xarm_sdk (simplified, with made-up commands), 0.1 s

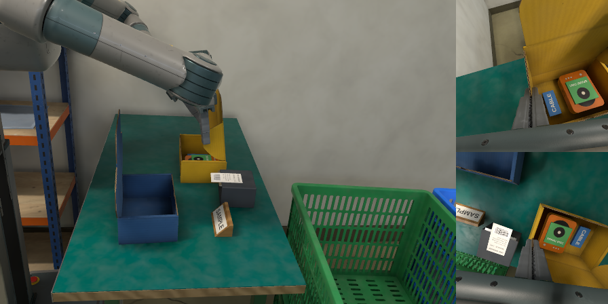R 564 43 167, 14 -1 -99, -10 99 -2, 2. L 576 272 156, 61 -11 -78, -21 -98 -2, 3. Base. Camera 358 -1138 695, 21 88 -43, 98 -19 9
right.set_servo_cartesian([563.6, 42.8, 166.8, -178.7, 8.2, -174.2])
right.set_gripper_position(17)
left.set_servo_cartesian([575.8, 271.9, 155.7, -178.4, -38.4, -13.1])
left.set_gripper_position(17)
base.move(0.0, 0.0, 0.0)

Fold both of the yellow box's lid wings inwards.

right.set_servo_cartesian([557.5, 52.0, 162.1, -180.0, 11.6, -182.4])
right.set_gripper_position(21)
left.set_servo_cartesian([568.8, 262.4, 149.1, -179.8, -41.7, -4.7])
left.set_gripper_position(19)
base.move(0.0, 0.1, 0.0)
